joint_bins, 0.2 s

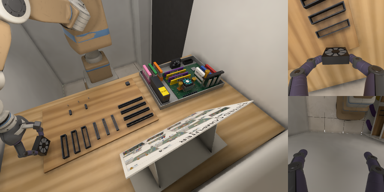R joints 153 4 -145 69 -85 71 35, 404 -243 380, 0 0 -100, 0 100 0, 126, tips 0 -74 146, 0 74 147. L joints -43 138 -26 78 -10 44 17, 340 631 97, 0 0 -100, 31 95 0, 54, tips 0 35 146, 0 -36 146. Torso joints 480. Base. Camera 55 1002 602, -27 -59 -76, -89 45 -3

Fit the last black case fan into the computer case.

128 128 128 128 128 128 128 255 128 128 128 128 128 128 128 128 129 127 128 129 128 79 128 128 128 128 128 128 128 128 128 128
